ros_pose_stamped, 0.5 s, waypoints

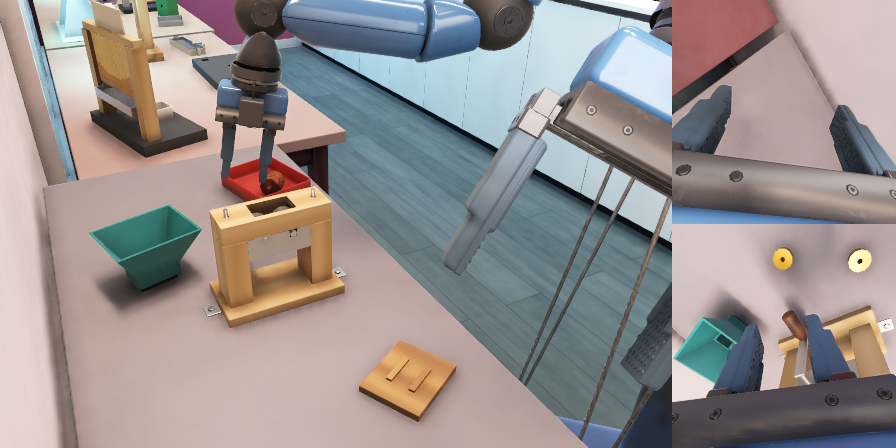R 581 -249 135, 20 6 -98, -97 16 -19, 42. L 473 339 321, 56 18 -81, 75 -53 40, 94. Base. Camera 631 536 504, -20 -84 -51, -97 24 -1
right_pose: {position: {x: 0.5811, y: -0.2490, z: 0.1345}, orientation: {x: -0.648, y: 0.754, z: -0.044, w: 0.095}}
right_gripper: {position: 0.0424}
left_pose: {position: {x: 0.4728, y: 0.3390, z: 0.3211}, orientation: {x: 0.822, y: 0.479, z: 0.301, w: 0.068}}
left_gripper: {position: 0.0940}
base: {forward: 0.0000, left: 0.0000, turn_left: 0.000}

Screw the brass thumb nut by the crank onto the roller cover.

right_pose: {position: {x: 0.5896, y: -0.2898, z: 0.0534}, orientation: {x: -0.825, y: 0.564, z: -0.002, w: 0.000}}
left_pose: {position: {x: 0.4727, y: 0.3390, z: 0.3211}, orientation: {x: 0.822, y: 0.479, z: 0.301, w: 0.068}}
